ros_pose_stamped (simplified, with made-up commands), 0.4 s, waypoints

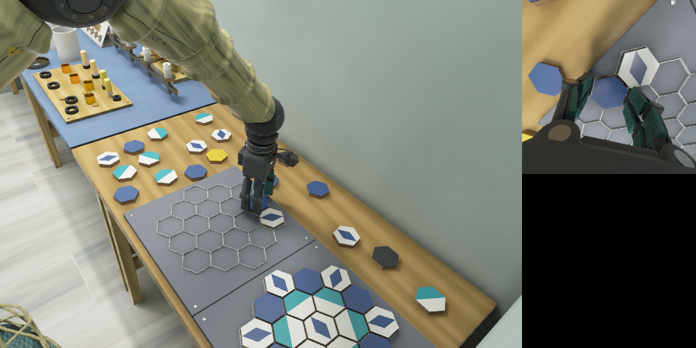R 787 -339 845, 0 0 -100, -90 -43 0, 64. Base. Camera 304 -825 1488, 55 54 -64, 74 -67 6
pose: {position: {x: 0.7874, y: -0.3393, z: 0.8454}, orientation: {x: 0.845, y: -0.535, z: -0.001, w: 0.001}}
gripper: {position: 0.0640}
base: {forward: 0.0000, left: 0.0000, turn_left: 0.000}

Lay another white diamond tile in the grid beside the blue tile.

pose: {position: {x: 0.8133, y: -0.3070, z: 0.8677}, orientation: {x: 0.891, y: -0.454, z: -0.001, w: 0.000}}
